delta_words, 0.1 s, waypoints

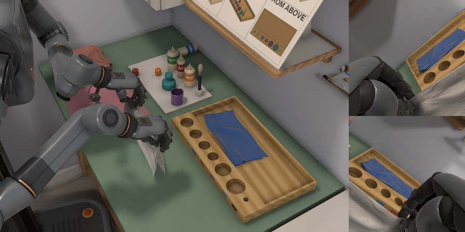R -56 830 763, 18 98 10, 90 -21 39, 0, tips 17 44 121, 24 58 124, 6 57 124, -13 51 121. L -130 831 932, 19 98 10, -90 21 -39, 0, tips 18 -47 120, 25 -61 125, 6 -58 125, -13 -53 121. Camera 991, -1 69 72, 100 1 0

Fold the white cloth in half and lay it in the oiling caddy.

R right 0t505527486i498480491m500489495r500500500 L right 0 tipaway 0t503476487i498520492m500513494r500500500
